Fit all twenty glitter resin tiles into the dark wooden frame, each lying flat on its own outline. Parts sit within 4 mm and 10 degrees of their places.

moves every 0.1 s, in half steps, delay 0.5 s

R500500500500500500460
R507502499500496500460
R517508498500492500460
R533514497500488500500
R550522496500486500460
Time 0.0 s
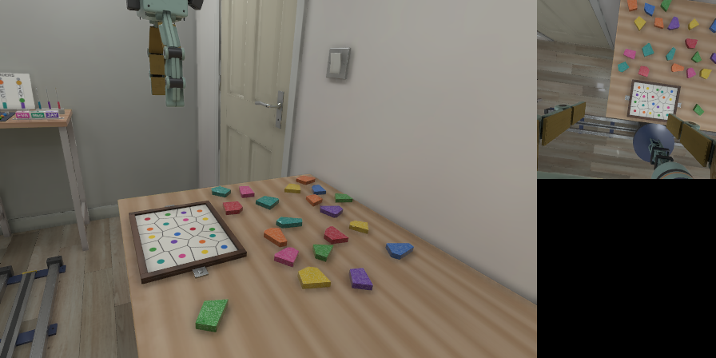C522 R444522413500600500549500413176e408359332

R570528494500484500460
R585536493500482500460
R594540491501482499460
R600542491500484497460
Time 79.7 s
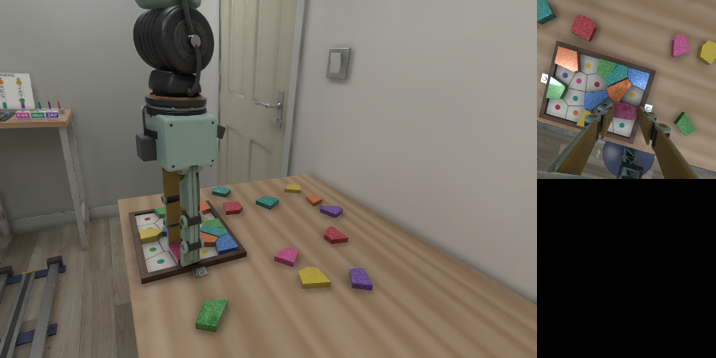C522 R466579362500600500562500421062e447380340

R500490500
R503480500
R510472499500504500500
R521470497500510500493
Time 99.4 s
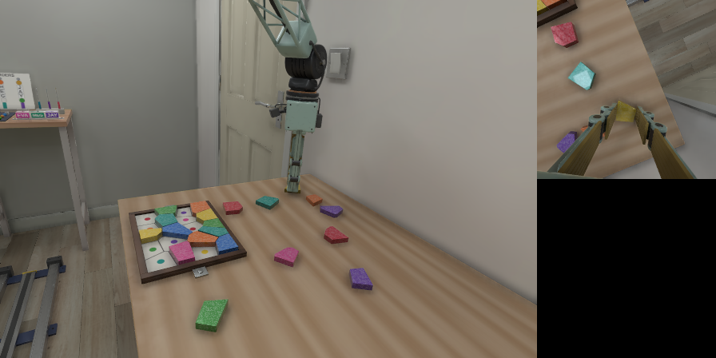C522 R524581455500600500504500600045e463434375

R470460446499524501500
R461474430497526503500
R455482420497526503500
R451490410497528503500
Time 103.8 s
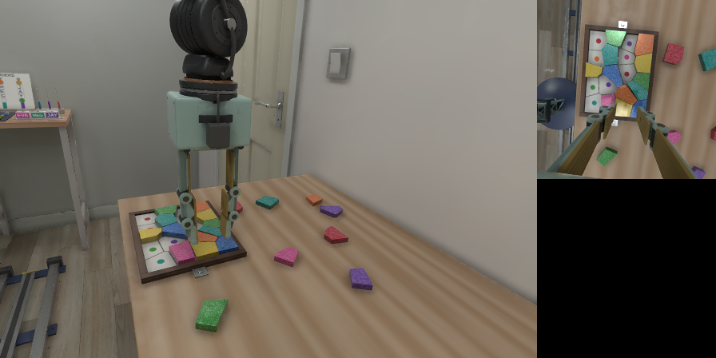C522 R479572368500600500589500546051e448378335

R595502533500496497500
R595500533
R596500532502498496500
R595502533
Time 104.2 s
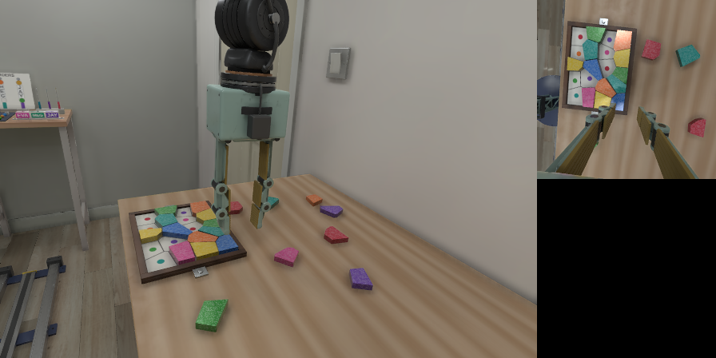C522 R497569374499600500588501547053e455382334

R590506532502498496500
R586510530
R576516528502498496500
R563520522
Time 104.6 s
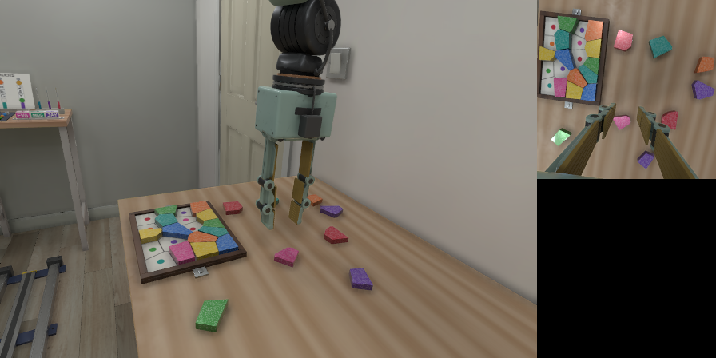C522 R515569380498600499587502548053e462388335

R543520515503498494500
R526520508
R512514505
R503510503
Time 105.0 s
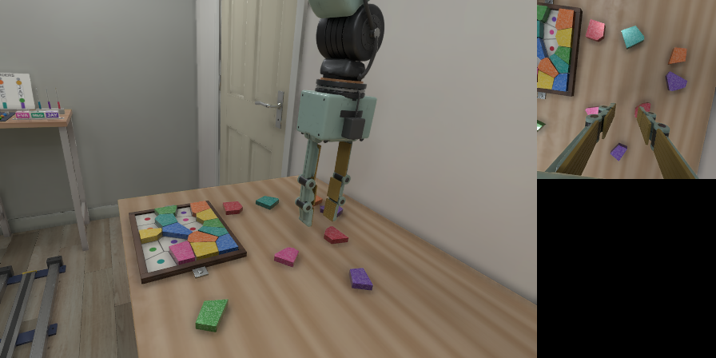C522 R534570387498600499587502550053e472398336

hold
hold
hold
R500508500
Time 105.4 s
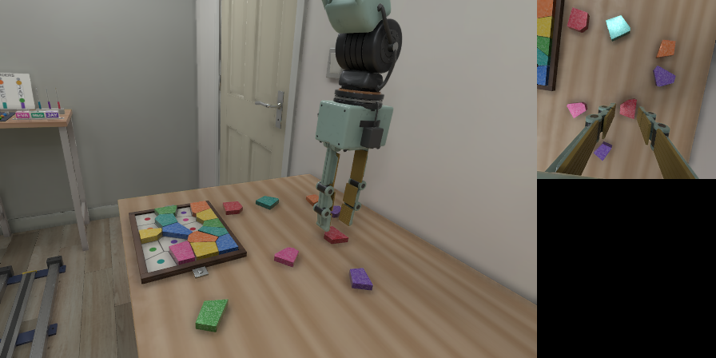C522 R543574390499600499586501551053e478406338

R500518500
R500524500
R500520500
R501514501
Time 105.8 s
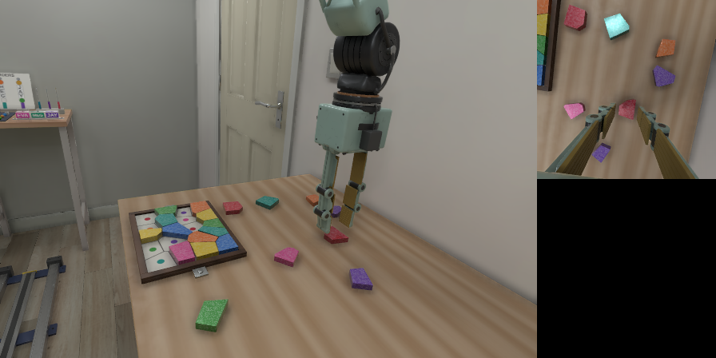C522 R543575390500600500586500551053e478406339

R500510500
hold
hold
hold
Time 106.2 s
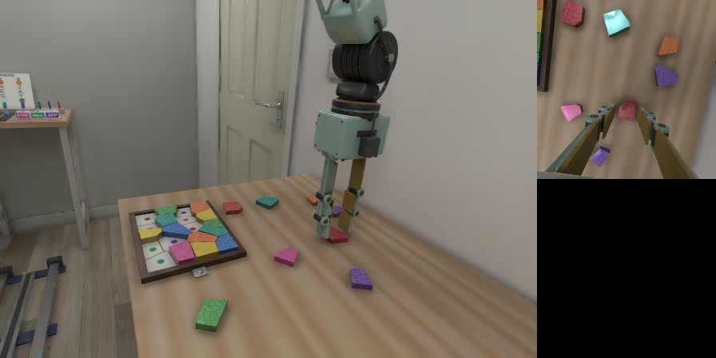C522 R543579390500600500586500551053e479409340

R500500500500500500485
hold
hold
hold
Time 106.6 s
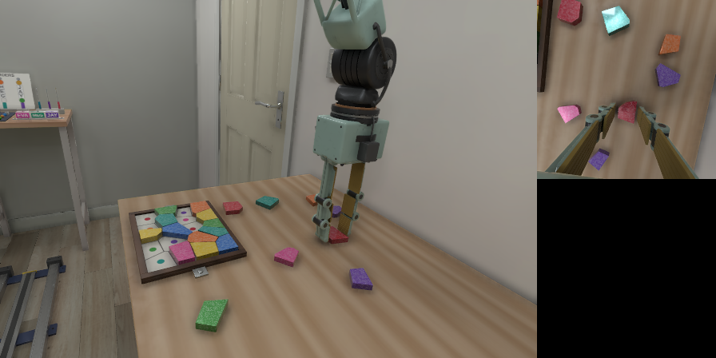C522 R543581390500600500586500551053e479410340

hold
hold
R500494500
R500486500
R500472500500506500500
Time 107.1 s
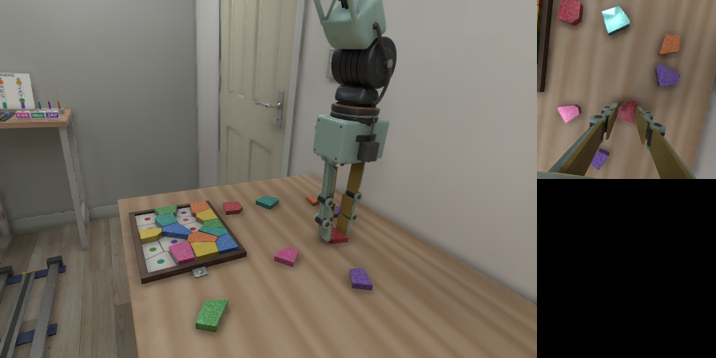C522 R543581390500600500586500551041e479410340

R500460500500520500500
R500462500500540500500
R501480501500562500500
R501498501500576503500
R500502500500580503500
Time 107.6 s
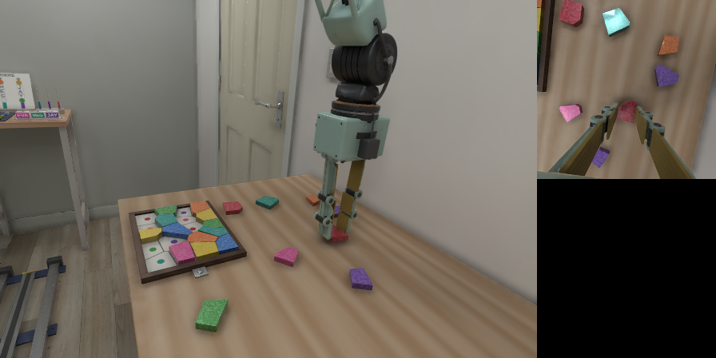C522 R543579390500600500586500550041e479409340

R500500500500580500500
R500500500500578500500
R500500500500578500500
R500500500500578500500
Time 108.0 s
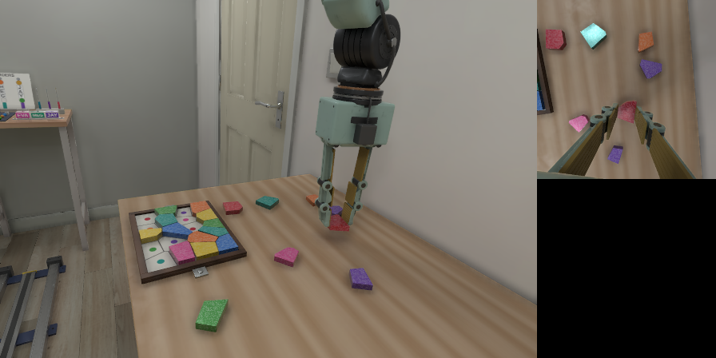C522 R543573390500600500599500516041e477405338

R500500500500580500500
R497498500500574500500
R489494499500554500500
R473488500500536500500
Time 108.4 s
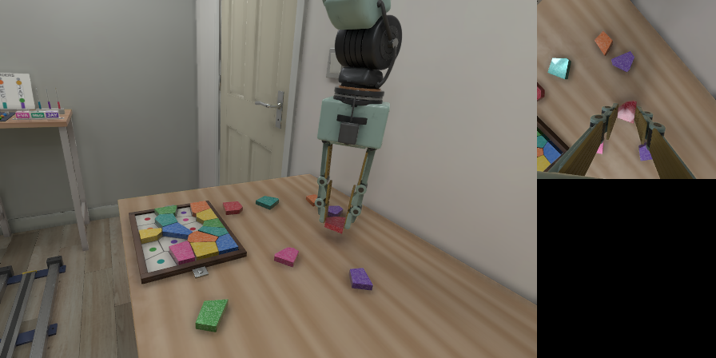C522 R543573390500600500590500457041e477405338

R453482499500532500500
R435482497500536500500
R418484496499538501500
R404486498499536501500
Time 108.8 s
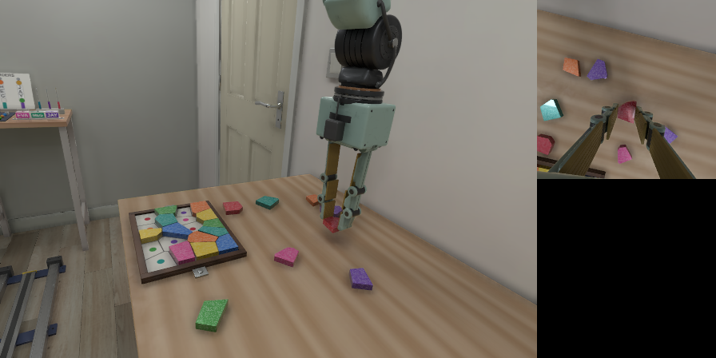C522 R542572390500600500550500413041e476404338

R394492499499536501500
R391496499500538503500
R393500497498538504500
R391500496498538504500
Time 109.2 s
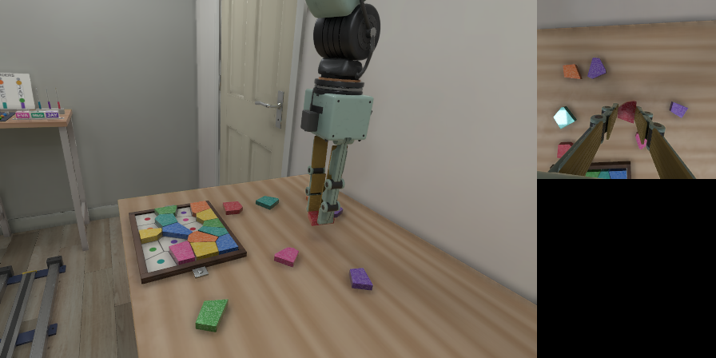C522 R531569389501600501528500404041e471398338

R390500497498538504500
R391500496498538504500
R395504497498538504500
R401510498498538504500
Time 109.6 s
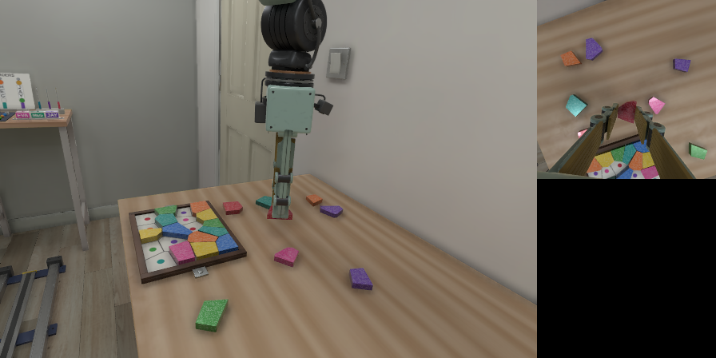C522 R505568389502600501496501400041e456387340

R415516498500538506500
R431518498501536504500
R453520499500532503500
R470518500498524504500
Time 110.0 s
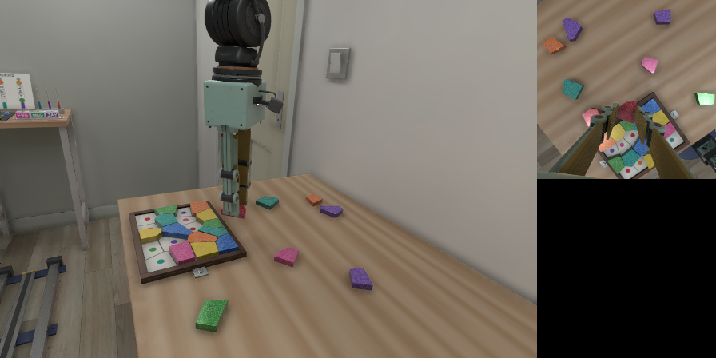C522 R485568388502600500471501404041e446382342

R487514501498514504500
R497508500
hold
hold
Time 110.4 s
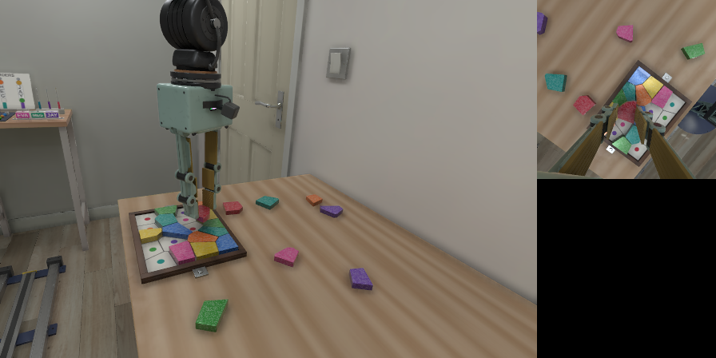C522 R467571388502600501445501416041e437380346

hold
R500502500
R500506500
R500510500
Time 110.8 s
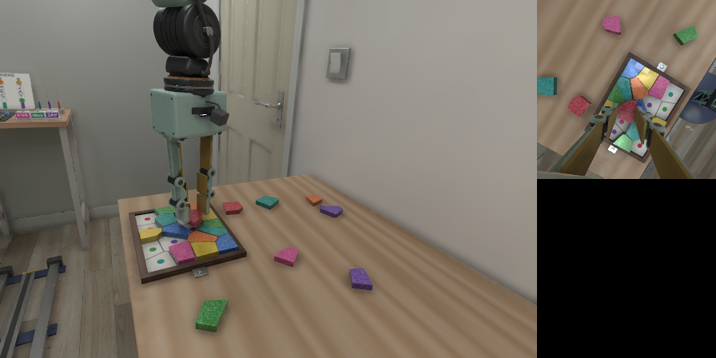C522 R465574388500600500438500422041e437381348

R500512500
R500512500
R500512500
R501508499501500499505
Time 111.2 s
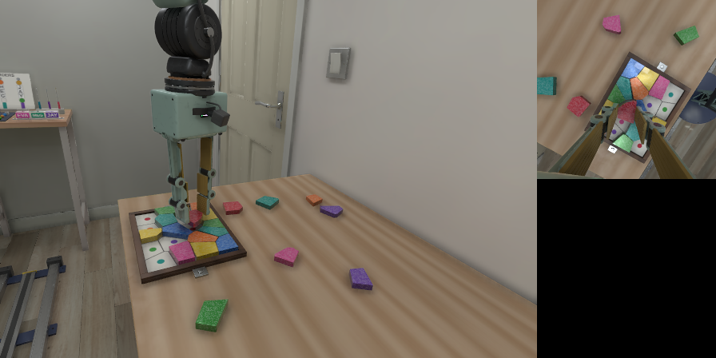C522 R465574388500600500438500421041e437382348

R499504499
R499500499
hold
R501498501
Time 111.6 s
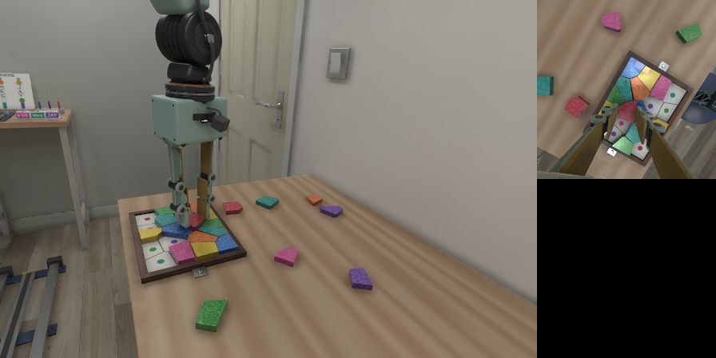C522 R465577388500600500438500421041e438383350

R501490501
R501482501
R507476505
R515476514499500501520
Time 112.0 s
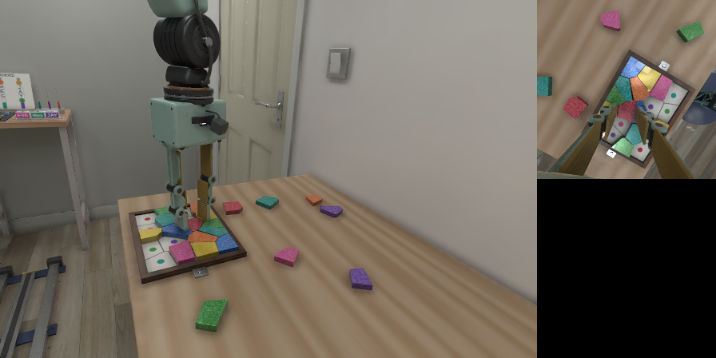C522 R465577388500600500438500421046e438384350

R528480526499498501500
R539484537
R551488548500498500500
R559492557
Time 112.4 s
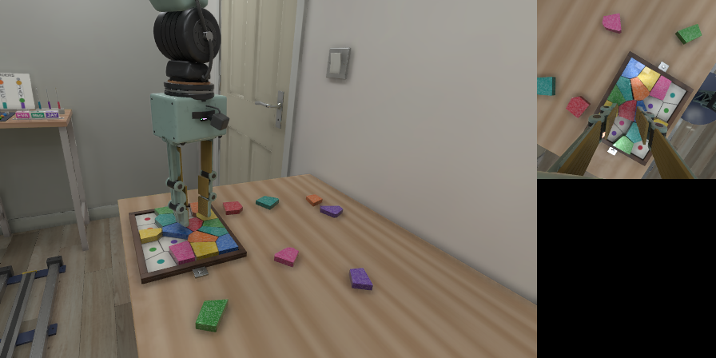C522 R465575388501600500438501421046e438382349

R566498562501498499500
R569500565501498499500
R569500565501498499500
R569502565503498497500
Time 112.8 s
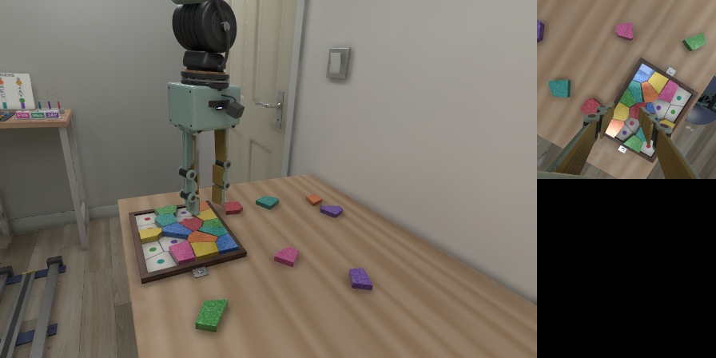C522 R472570394500600500439499421065e438382348

R567506563503498497500
R563510559503498497500
R555514552504498496500
R544516543504498496500
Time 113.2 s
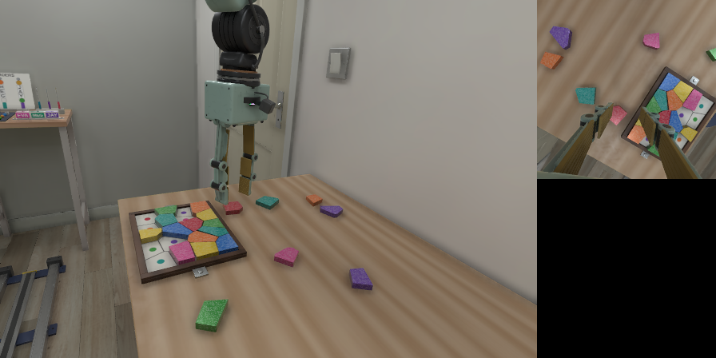C522 R486569408499600499440498420066e444389352

R532518530
R520520519503498497500
R508514509
R503508503
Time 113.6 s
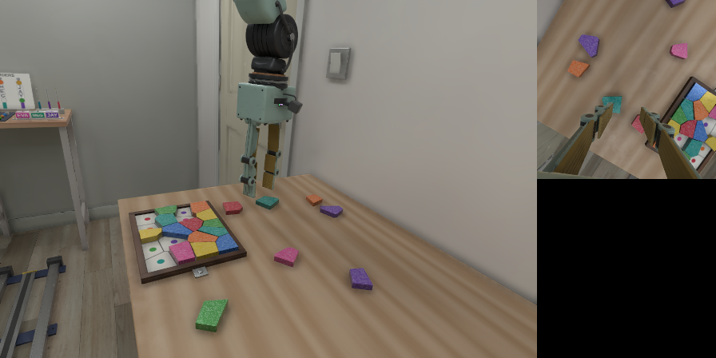C522 R500571421498600498442498419066e451399357

hold
R500500500
hold
hold
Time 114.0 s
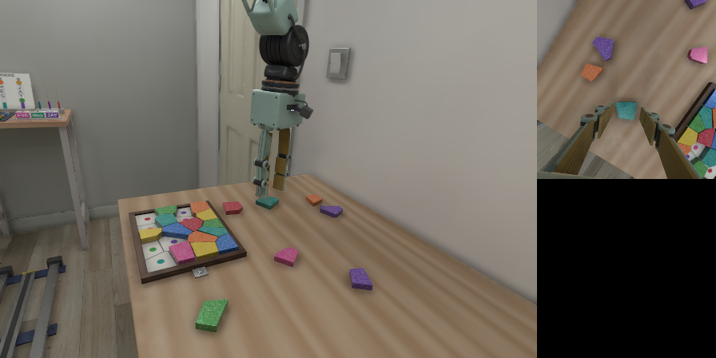C522 R507575427499600499443499418066e456407361

R499510499
R499520499
R500524500
R500520500
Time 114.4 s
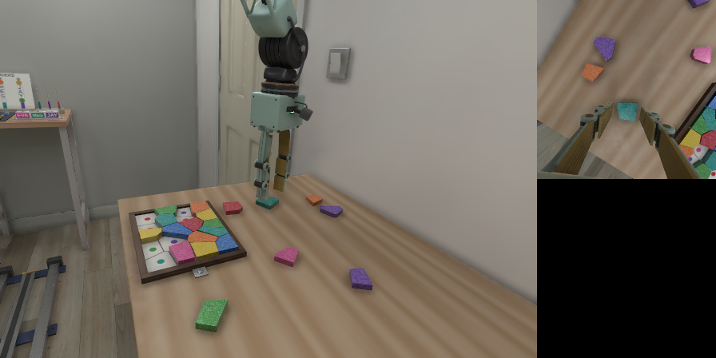C522 R507575427500600500443500418066e456407361

R500516500
R500512500
hold
hold
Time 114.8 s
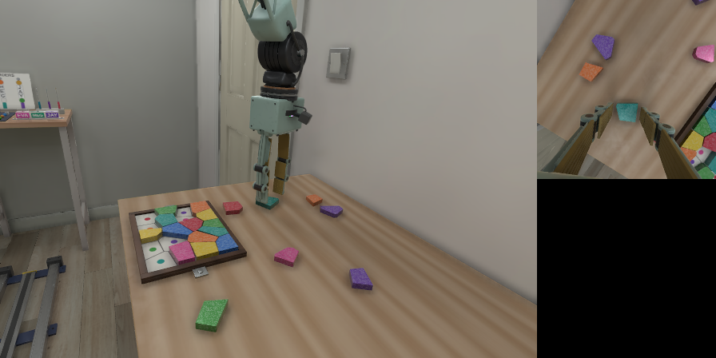C522 R507578427500600500443500418066e456408362

R500500500500500500485
hold
hold
hold
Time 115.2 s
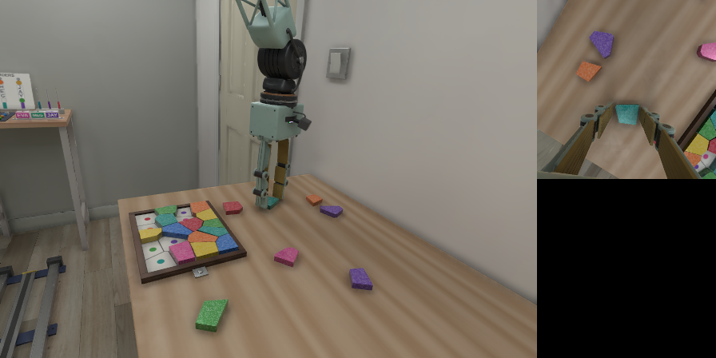C522 R507581427500600500443500418066e457411363

hold
hold
R500498500
R500490500
R499478499500498500500
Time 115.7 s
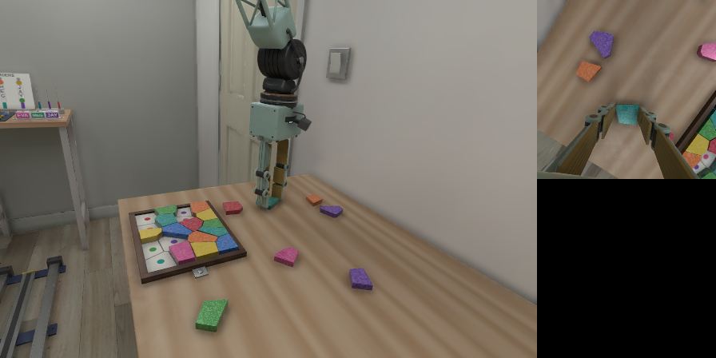C522 R507581427500600500443500418054e457411363

R495464491500492500500
R487456482500484500500
R476456468500476500500
R467462452500470500500
R458472438499468501500
R450482427499468501500
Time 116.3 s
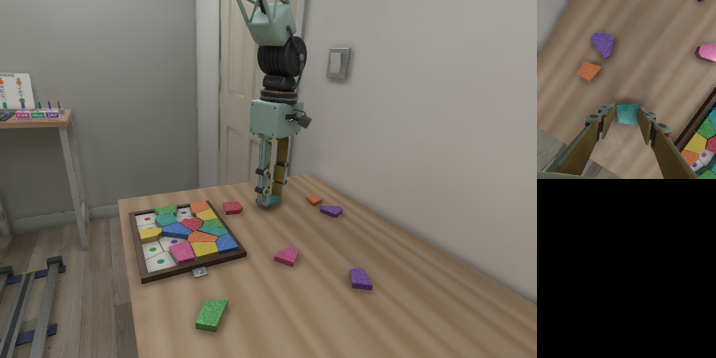C522 R506578427500600500444500417053e456407361

R445492421499468501500
R441496416497468503500
R441500416496470501500
R441502416496470501500
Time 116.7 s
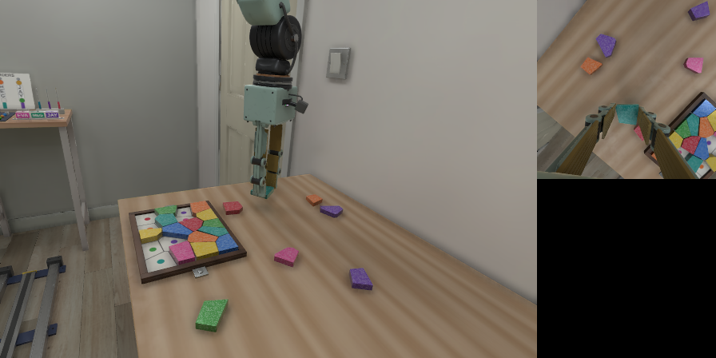C522 R502570420501600501458501409053e452399356

R441500416496468504500
R442498415496468504500
R442500415497470503500
R442500418497470503500
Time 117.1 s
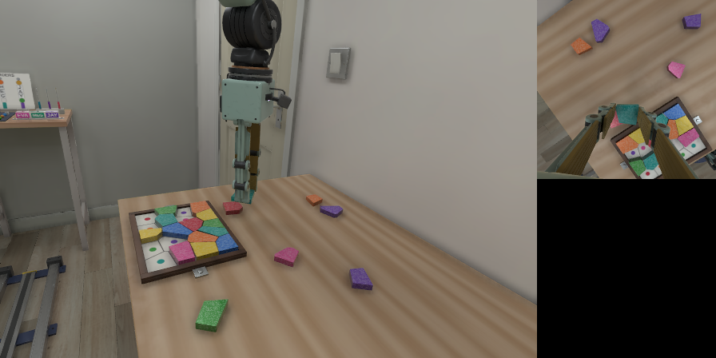C522 R490567403501600502482502402053e446387348

R443504419494468503500
R446510425494468503500
R452516435497468503500
R462520446497470503500
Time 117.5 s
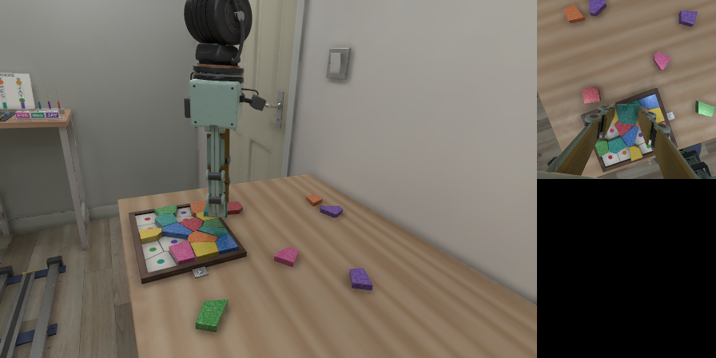C522 R477567385501600502505502400053e442378341

R472522460496474501500
R483522475496480501500
R492516488497488503500
R497508497
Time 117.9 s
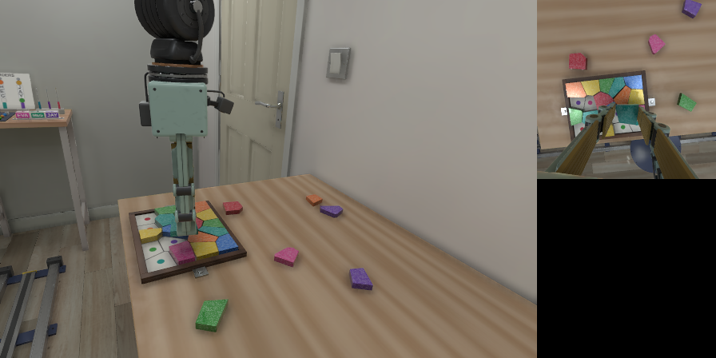C522 R465568368501600501529501404053e438373335

R500502500
hold
hold
hold
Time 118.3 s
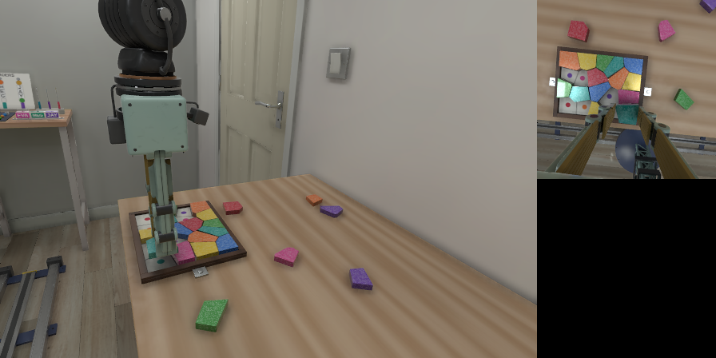C522 R458573358501600501548500413053e440374336

R500508500
R500516500
R500520500
R500518497
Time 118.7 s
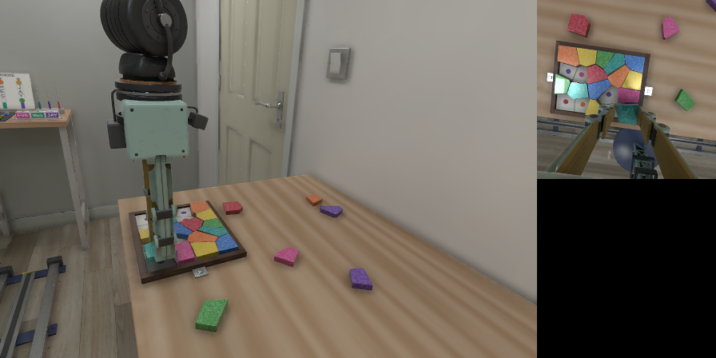C522 R458574358500600500549500413053e440375336

R500514497
R501510499500500500506
R500506500
hold
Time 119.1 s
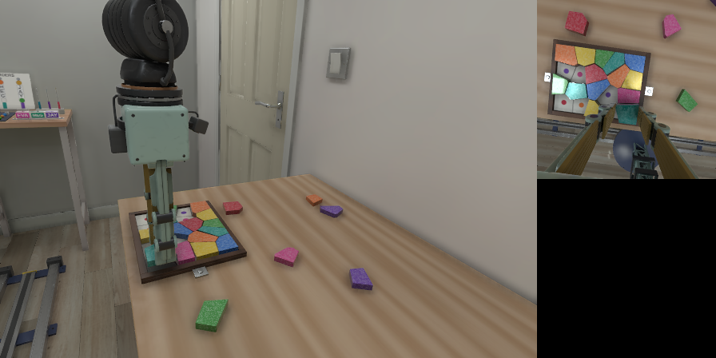C522 R458576358500600500549500413053e441376338

hold
R500498500
R500490500
R501480499500498500500
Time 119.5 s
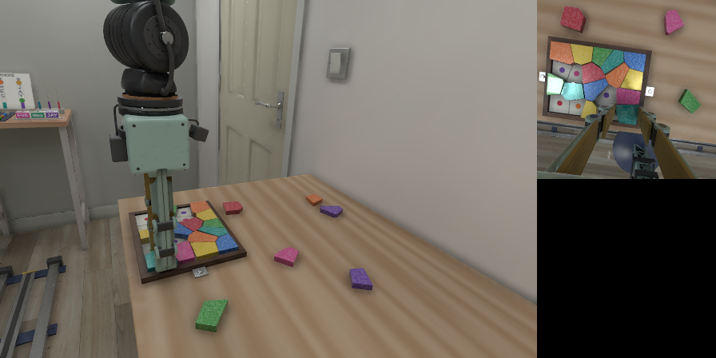C522 R458579358500600500549500413060e444379340

R505474493500490500500
R512472486500480500486
R522474477500472500500
R531480469500466500500
R540486458500464500500
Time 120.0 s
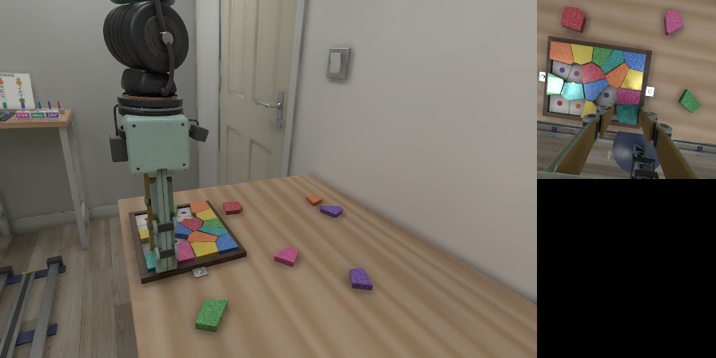C522 R458578358500600500549500413060e443378339

R548490449500464500500
R552496445499464499500
R555500445499464499500
R552504445499464499500
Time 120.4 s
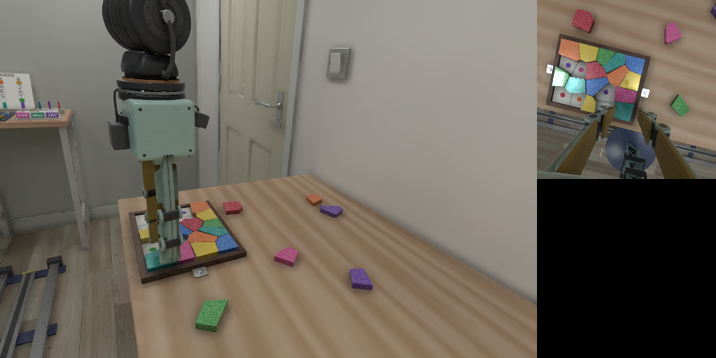C522 R461573355500600500561500420050e442373333

R551508446497464500500
R545512454497462497500
R536514462497464497500
R525516474497470497500
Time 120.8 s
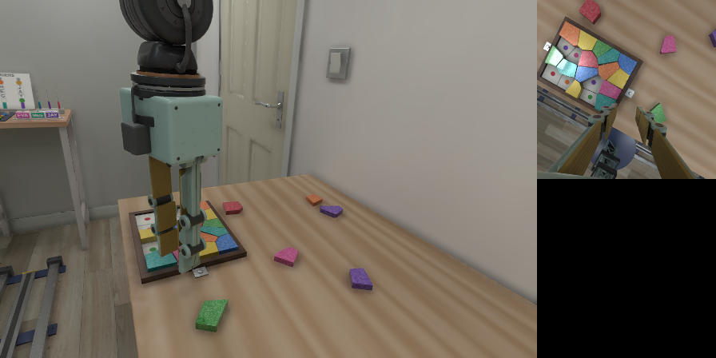C522 R472570343500600501582501443046e451372321

R518516484497476497500
R509512492499486499500
R501506499499494499500
R500504500
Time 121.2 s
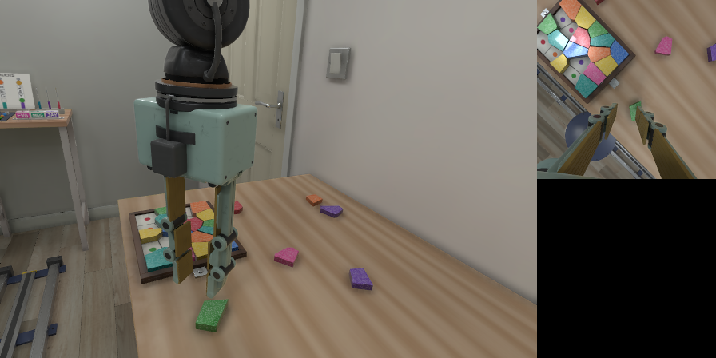C522 R482572333499600501593502464046e458373315

hold
R500500500
hold
hold
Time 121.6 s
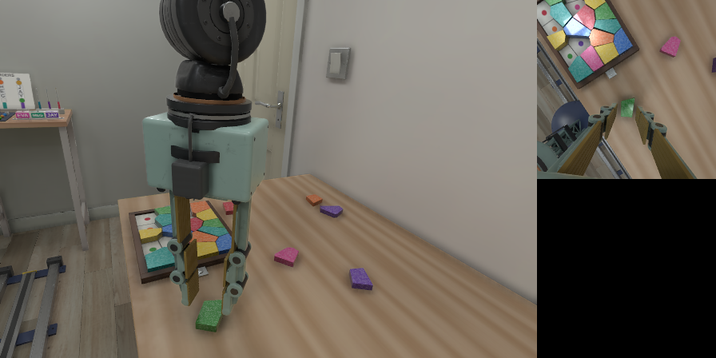C522 R486575329499600501598501481046e462376313

hold
R500510500
R500520500
R500524500
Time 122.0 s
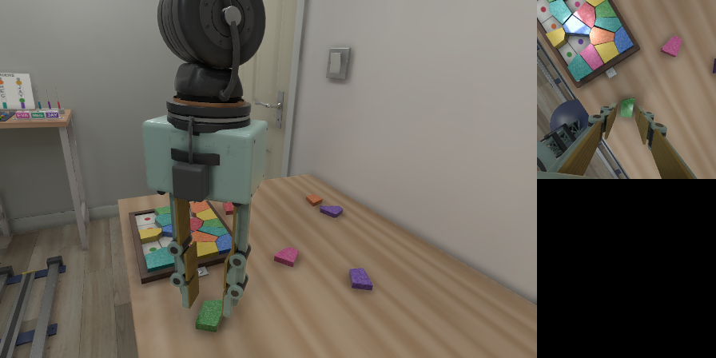C522 R486575329500600500598500482046e462376314

R500518500
R500514500
R500510500
R500504500
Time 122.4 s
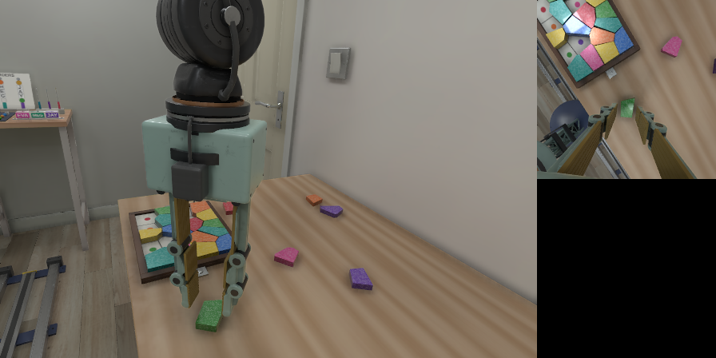C522 R486576329500600500598500482046e463377314

hold
hold
R500500500500500500484
hold
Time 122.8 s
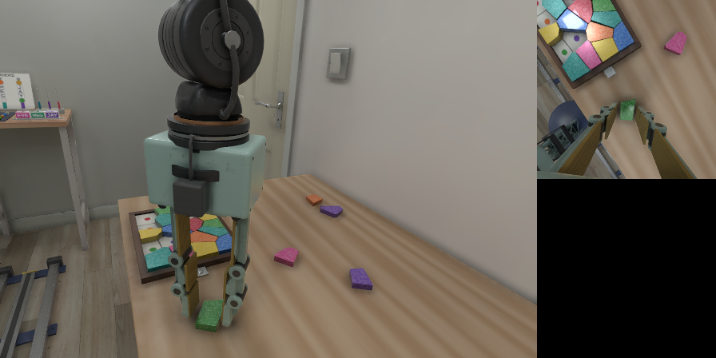C522 R486581329500600500598500482046e466380317

hold
hold
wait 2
R500494500
R500486500
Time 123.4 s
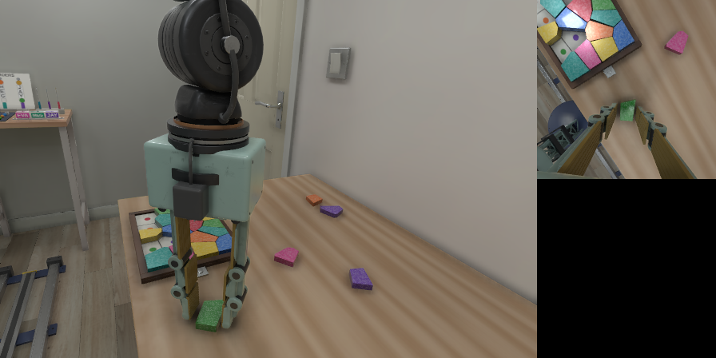C522 R486581329500600500598500482043e466381317

R500472500500508500500
R500460500500520500500
R499464499500540500500
R500482500500562500500
R500498500499574501500
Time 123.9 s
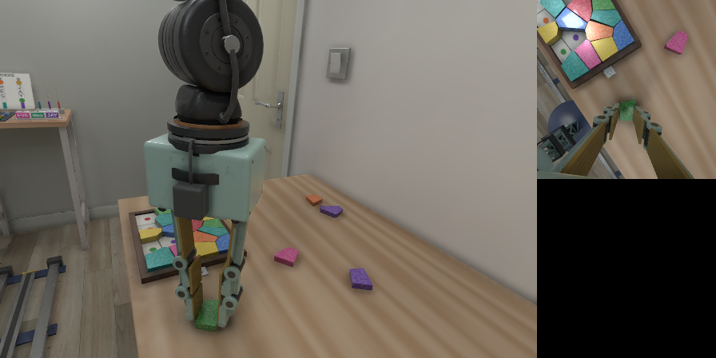C522 R486581329500600500598500482033e466380317

R500500500499578501500
R500500500500580500500
R501500501501580499500
R500500500500580500500
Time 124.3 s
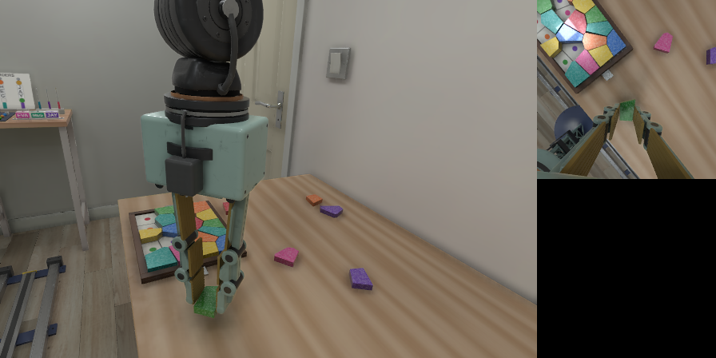C522 R486573329501600500592500460033e460374313

R500500500500580500500
R501500499500580500500
R497498503500570500500
R491492511500548500500
